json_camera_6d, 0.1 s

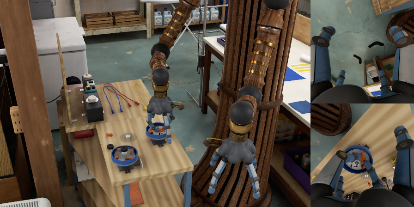R 26 121 1819, 1 87 49, -94 17 -29, 21, tips 0 -20 179, 122 0 175, 0 20 179, -121 0 175. L 293 276 1367, 1 87 49, -58 -40 71, 195, tips 0 110 179, 110 0 179, 0 -110 179, -110 0 179. Base. Camera 1089, -1 -87 -49
{"right": {"position": [0.026, 0.121, 1.819], "rotation": [0.334, 0.458, -0.824, -0.942, 0.169, -0.289], "gripper": 0.021, "thumb": [0.000, -0.020, 0.179], "index": [0.122, 0.000, 0.175], "middle": [0.000, 0.020, 0.179], "ring": [-0.121, 0.000, 0.175]}, "left": {"position": [0.293, 0.276, 1.367], "rotation": [-0.818, 0.288, -0.498, -0.575, -0.398, 0.715], "gripper": 0.195, "thumb": [0.000, 0.110, 0.179], "index": [0.110, 0.000, 0.179], "middle": [0.000, -0.110, 0.179], "ring": [-0.110, 0.000, 0.179]}, "base": [0.000, 0.000, 0.000]}

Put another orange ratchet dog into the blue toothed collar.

{"right": {"position": [0.025, 0.122, 1.822], "rotation": [0.326, 0.460, -0.826, -0.945, 0.165, -0.281], "gripper": 0.006, "thumb": [0.000, -0.015, 0.177], "index": [0.121, 0.000, 0.175], "middle": [0.000, 0.012, 0.175], "ring": [-0.122, 0.000, 0.174]}, "left": {"position": [0.293, 0.276, 1.367], "rotation": [-0.818, 0.288, -0.498, -0.575, -0.397, 0.715], "gripper": 0.195, "thumb": [0.000, 0.110, 0.179], "index": [0.110, 0.000, 0.179], "middle": [0.000, -0.110, 0.179], "ring": [-0.110, 0.000, 0.179]}, "base": [0.000, 0.000, 0.000]}
